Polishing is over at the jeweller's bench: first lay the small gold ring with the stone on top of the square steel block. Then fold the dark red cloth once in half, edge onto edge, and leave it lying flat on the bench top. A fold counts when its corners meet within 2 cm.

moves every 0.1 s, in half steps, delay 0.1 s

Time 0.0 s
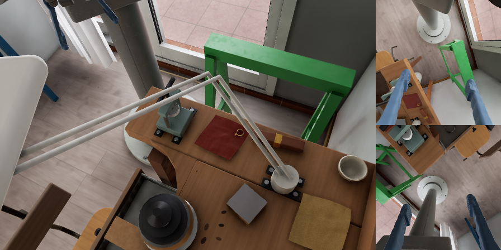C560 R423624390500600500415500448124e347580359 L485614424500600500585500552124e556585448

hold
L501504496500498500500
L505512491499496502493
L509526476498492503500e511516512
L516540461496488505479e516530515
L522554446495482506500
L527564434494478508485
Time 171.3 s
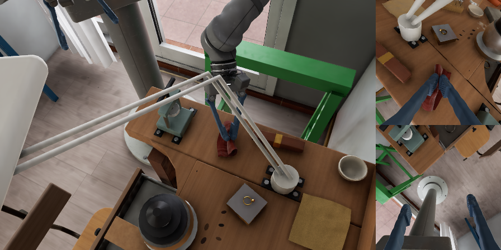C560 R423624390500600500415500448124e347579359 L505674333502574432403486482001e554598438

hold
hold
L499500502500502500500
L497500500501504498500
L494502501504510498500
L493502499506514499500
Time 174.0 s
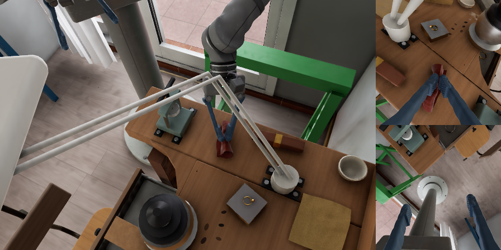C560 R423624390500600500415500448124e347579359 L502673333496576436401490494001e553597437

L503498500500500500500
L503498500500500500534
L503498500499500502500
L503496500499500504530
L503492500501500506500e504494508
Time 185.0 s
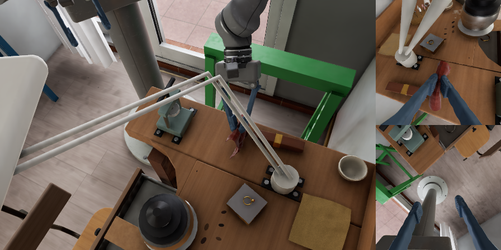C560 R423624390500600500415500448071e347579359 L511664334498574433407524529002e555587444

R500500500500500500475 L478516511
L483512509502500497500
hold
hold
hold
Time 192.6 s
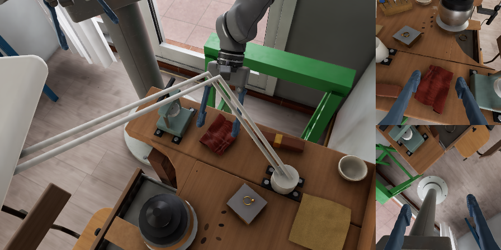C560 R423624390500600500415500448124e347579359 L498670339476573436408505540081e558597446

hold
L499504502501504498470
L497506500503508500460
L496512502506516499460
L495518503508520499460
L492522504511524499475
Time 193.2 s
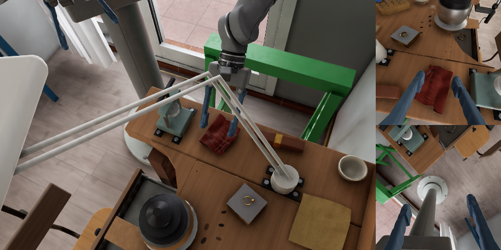C560 R423624390500600500415500448124e347579359 L498671339474574438410505543049e558596446

L492520504513526500500e489496481
L493518502512524502500
L495512503509518502500
L496510502
L497508500503506500500
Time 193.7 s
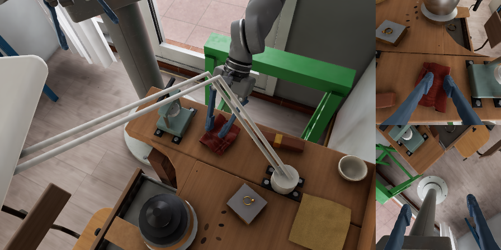C560 R423624390500600500415500448124e347579359 L496675340465578449418501557024e557597443

L498512499
L500514500502500497500
L500516500504500498500
L500516500504500498500
L500514500504500498500
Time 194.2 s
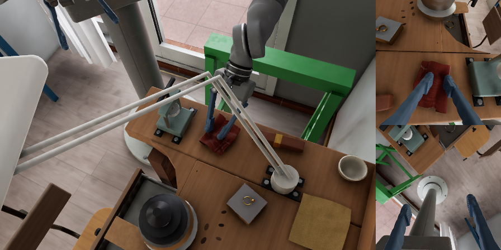C560 R423624390500600500415500448124e347579359 L496677340464580451420500559024e556597441

L500512500
L503508500501498498500
L506508499501496498500
L510508497500492500500
L514508496498488499500
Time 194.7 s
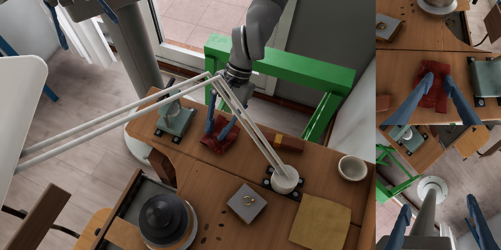C560 R423624390500600500415500448124e347579359 L496678340465581452419500559024e555598440

L518508494498486499500
L518508494498486499500
L519508492500486500500
L519508492499486502500
L516508492498488499500
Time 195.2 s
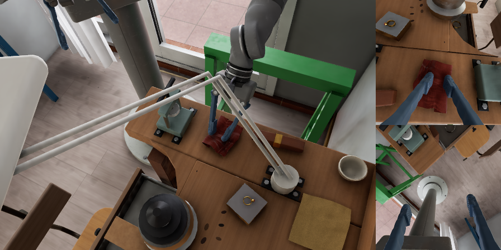C560 R423624390500600500415500448124e347579359 L499678339469580449414500552024e556597441

L514508496498490499500
hold
hold
hold
hold
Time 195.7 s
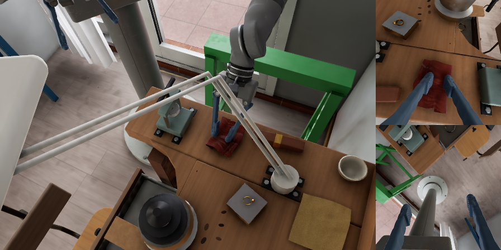C560 R423624390500600500415500448124e347579359 L500678338472580447411500547024e556596441

L503508500500500500494
L503508500502502501490
L506508499
L506508499501502498490
L507510498
L507508498500500500493
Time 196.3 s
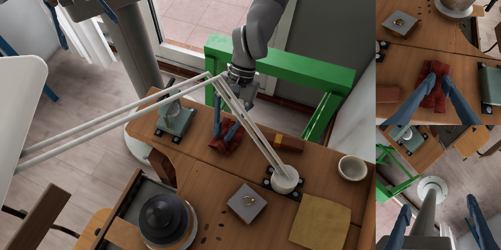C560 R423624390500600500415500448124e347579359 L501679338471580447412499548014e556597441

L508508496500500500500
L510508497500500500495
L508508496
L508508496
hold
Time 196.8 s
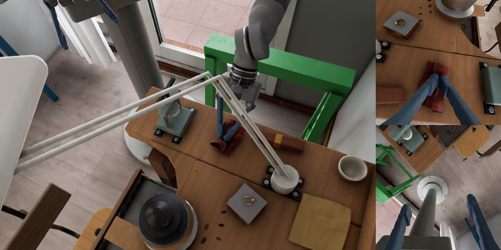C560 R423624390500600500415500448124e347579359 L502679337470580447412499548002e556597441

L507508498
L507508498
hold
L506508499
hold
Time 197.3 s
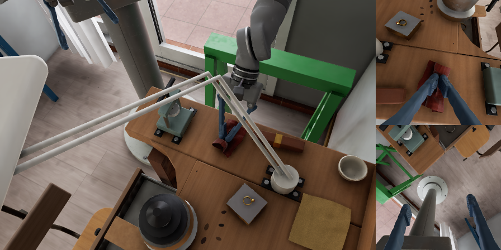C560 R423624390500600500415500448124e347579359 L503679337471580447412499548002e556598441

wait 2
L502504501
L502500501498500496500
L502492501495500496500e499484502
L500486500492500494500e499480504
L500478500491500493500
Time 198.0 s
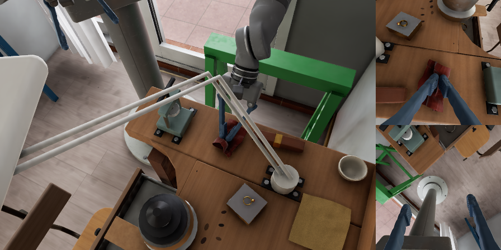C560 R423624390500600500415500448124e347579359 L503678337472579446412501548002e556597442

L499476502490500490500
L499474502489500488500
L495476503487500487500
L492478504486500486500
L489480504487502487500
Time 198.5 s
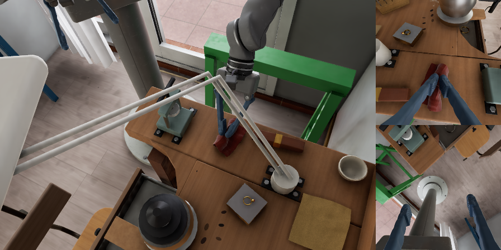C560 R423624390500600500415500448124e347579359 L503674337478577440413512547002e556593443

L490484503489502488500
L493486502492500491500
hold
L497494500497500498500
hold
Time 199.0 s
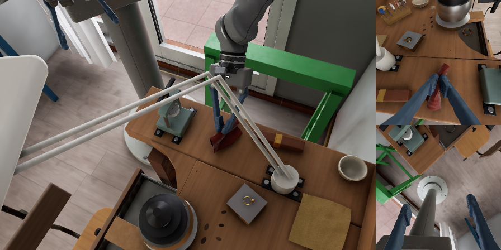C560 R423624390500600500415500448124e347579359 L501671338483574435414521547002e556592444

L500500500
hold
hold
hold
hold
hold
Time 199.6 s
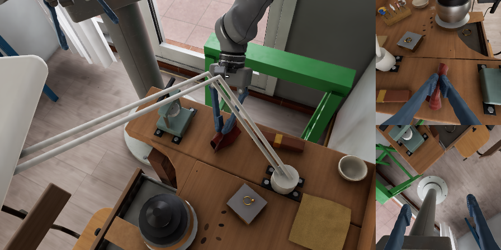C560 R423624390500600500415500448124e347579359 L501670338483574435414521547002e557592444

hold
hold
L499502502500498497500
L495504503501498493500
L489506507500496487500
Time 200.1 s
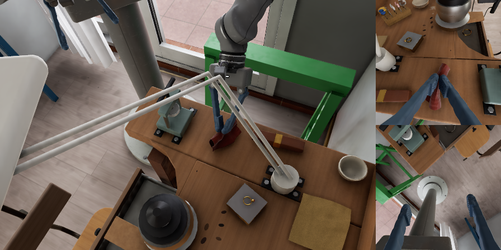C560 R423624390500600500415500448124e347579359 L501671338483574435414521546002e556592444

L485506506501496483500e482484475
L484508508501492483500e476482469
L485508506505492484500
L484510508508490486500
L484512508510490487500
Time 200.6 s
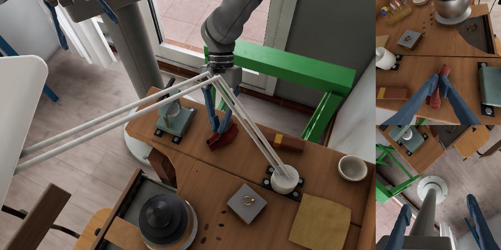C560 R423624390500600500415500448124e347579359 L499672339493575435415529543002e553589439

L485514509511490493500
L485512509511492496500
L485512509510494500500
L484512508510494503500
L481512508511496506500
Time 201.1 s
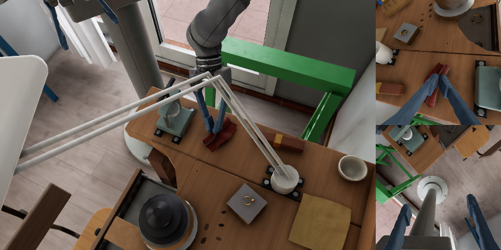C560 R423624390500600500415500448124e347579359 L496674341501580440414531540002e548586433

L480512509511498509500
L480510509510500513500
L481510511510500516500
L484508508509500515500
L488506506506500512500
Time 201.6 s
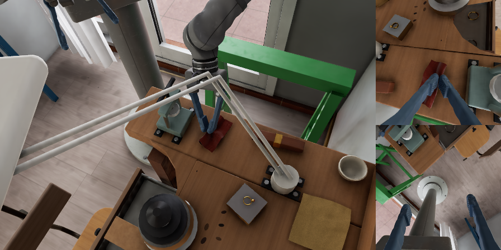C560 R423624390500600500415500448124e347579359 L492677342496584446411522541002e547587432

L492502504504500508500
hold
hold
hold
hold
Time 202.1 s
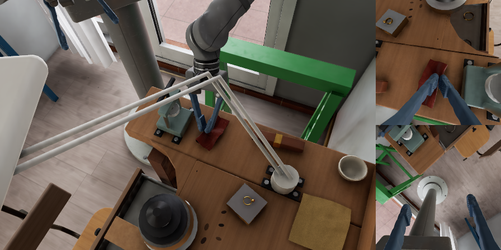C560 R423624390500600500415500448124e347579359 L490677343492586449410516541002e548589432

hold
hold
hold
hold
hold
L499502502502500504500
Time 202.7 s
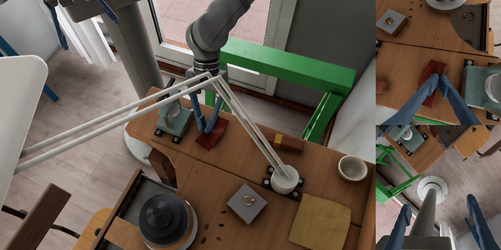C560 R423624390500600500415500448124e347579359 L490677343492586449410516541002e548589432

L497502500502500507510
L497502500504500511508
L497498500504500511518
L499496502504500511500
L499494502504500511523
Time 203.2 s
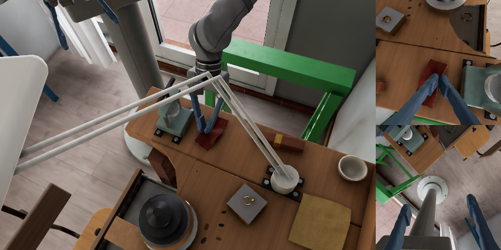C560 R423624390500600500415500448124e347579359 L489678343488586451410511541002e549590433

L500492500503500510500
L501490498501500508522
L505486497498502509500
L508482496494504511525
L512480494490504513500
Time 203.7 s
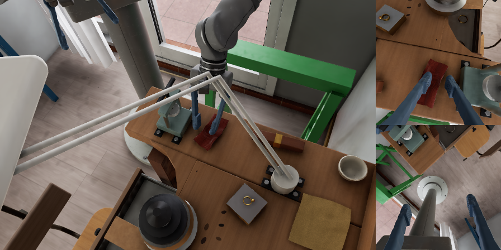C560 R423624390500600500415500448124e347579359 L489676343482586452409504542031e551591435

L512480492487506510529
L516482490484506508500
L516486487481508505500
L516490490483508505500
L512494492486506504500
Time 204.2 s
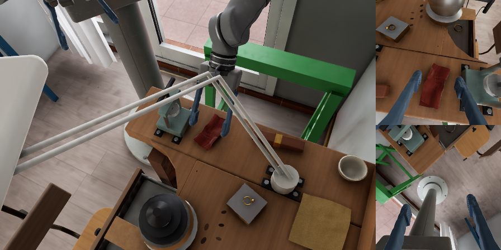C560 R423624390500600500415500448124e347579359 L492672342474580445411502545076e556594442

L507496495490504503500
hold
hold
hold
L503496500503500505503
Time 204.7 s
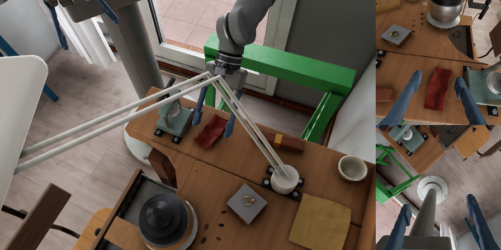C560 R423624390500600500415500448124e347579359 L494671341471575441412504547076e558597445

L506492499505498509504e502494504
L510486497509496520500
L514480496513494528500
L518476497517492537500
L519474495519492541500
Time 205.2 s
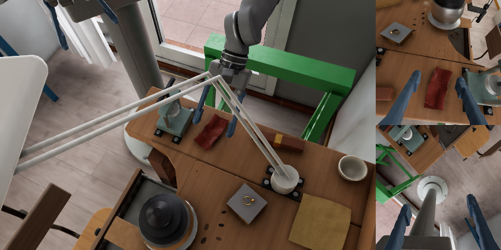C560 R423624390500600500415500448124e347579359 L495669340465575444411494546080e558597446

L519478495519494543500
L516484492519496543500
L516488492519498543500
L513490493519498543500
L513492493522500543500
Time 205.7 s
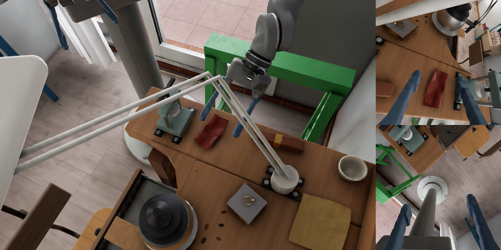C560 R423624390500600500415500448124e347579359 L499665339446569452416462539080e560605448

L515492491522500543500
L515492491522500543500
L516490492520498542500
L516490492520498542500
L516490492520498542500
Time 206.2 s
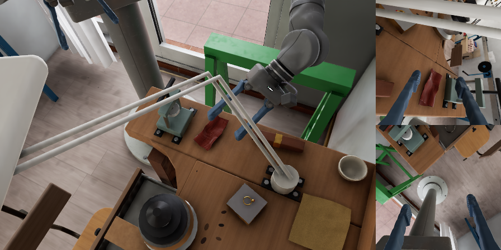C560 R423624390500600500415500448124e347579359 L502664338427557462432433530080e559614444

L515492491520498542500
L513492493519498541500
L512492494515498532500
L508496496511500522500
L505496497506500512500
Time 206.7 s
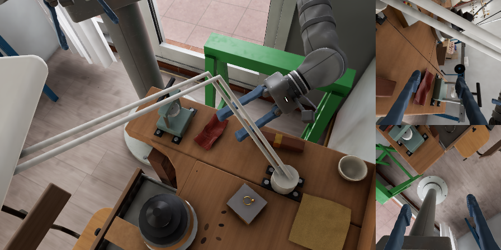C560 R423624390500600500415500448124e347579359 L505662336414538468454413518080e555621439

hold
hold
hold
hold
L502496504500500500506
L507488508500500497513
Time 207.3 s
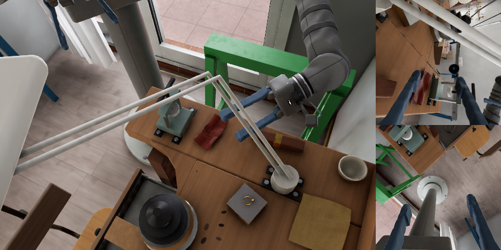C560 R423624390500600500415500448124e347579359 L506661336412534469459410516080e554623437

L514474514499500494500
L521462522498500493519
L526450528496500492500
L531446532495500491500e524456540
L529444531496500489500e523456539
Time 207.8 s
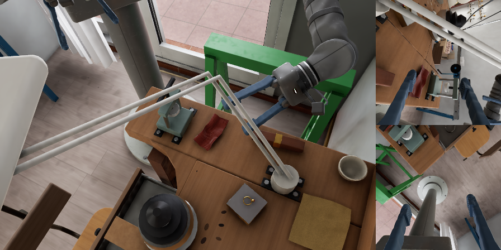C560 R423624390500600500415500448124e347579359 L509655339413538468456412517099e557619442

L526448528497500490500e519460533
L521460522
L515470517498502496500
L510484510
hold
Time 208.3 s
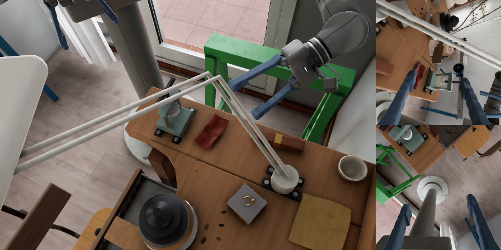C560 R423624390500600500415500448124e347579359 L514646344415542467451415519099e561612448

hold
hold
hold
hold
hold
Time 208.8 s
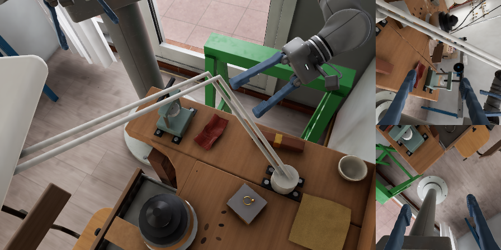C560 R423624390500600500415500448124e347579359 L515645345415542467451415520099e561611449

hold
hold
hold
hold
hold
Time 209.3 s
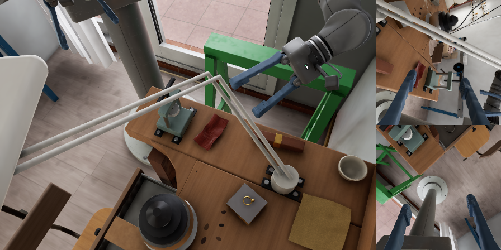C560 R423624390500600500415500448124e347579359 L515645345415542467451415520099e561611449

done
